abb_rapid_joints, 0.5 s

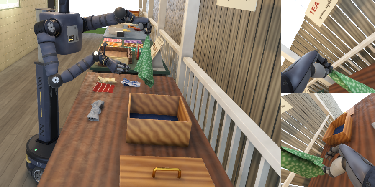R joints 20 13 -45 118 -30 -72 139, 569 -32 212, 77 60 -22, 57 -80 -17, 25, tips 15 27 124, 24 67 126, 6 67 125, -10 40 66, -21 39 60. L joints 105 -1 -87 66 34 -111 78, 665 40 436, 31 43 -85, -74 -45 -50, 0, tips 14 -42 125, 24 -47 125, 4 -48 126, -10 -43 56, -22 -42 51. Torso joints 694. Base. Camera 1338 -1705 686, -35 88 -33, 92 39 8
T_ROB_R: MoveAbsJ [19.8,13.2,-44.6,118.5,-30.1,-71.8,138.8], vmax, fine, tool0;
T_ROB_R: g_MoveTo 25.3;
T_ROB_R: Set_thumb [15.2,26.7,124.4];
T_ROB_R: Set_index [23.9,66.9,125.5];
T_ROB_R: Set_middle [6.2,67.2,125.2];
T_ROB_R: Set_ring [-10.3,39.7,65.9];
T_ROB_R: Set_little [-21.2,38.8,59.7];
T_ROB_L: MoveAbsJ [105.5,-1.0,-87.3,66.2,34.0,-111.4,78.4], vmax, fine, tool0;
T_ROB_L: g_MoveTo 0.0;
T_ROB_L: Set_thumb [13.5,-41.8,124.5];
T_ROB_L: Set_index [23.9,-47.4,124.8];
T_ROB_L: Set_middle [3.8,-48.1,126.0];
T_ROB_L: Set_ring [-10.4,-43.1,55.8];
T_ROB_L: Set_little [-22.0,-41.8,50.9];
Set_torso [694.2];
Set_base [0.0,0.0,0.0];

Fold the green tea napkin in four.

T_ROB_R: MoveAbsJ [20.9,13.0,-46.0,118.0,-30.9,-73.7,140.5], vmax, fine, tool0;
T_ROB_R: g_MoveTo 25.7;
T_ROB_R: Set_thumb [15.4,26.8,124.4];
T_ROB_R: Set_index [24.1,67.3,125.6];
T_ROB_R: Set_middle [6.2,67.8,125.2];
T_ROB_R: Set_ring [-10.4,39.8,65.8];
T_ROB_R: Set_little [-20.9,38.7,59.8];
T_ROB_L: MoveAbsJ [106.3,-1.7,-88.8,64.5,35.4,-110.9,79.1], vmax, fine, tool0;
T_ROB_L: Set_thumb [17.2,-60.5,116.9];
T_ROB_L: Set_index [21.2,-38.2,121.1];
T_ROB_L: Set_middle [4.9,-38.7,120.9];
T_ROB_L: Set_ring [-10.6,-42.8,55.6];
T_ROB_L: Set_little [-21.6,-41.8,50.9];
Set_base [-0.1,0.0,0.0];
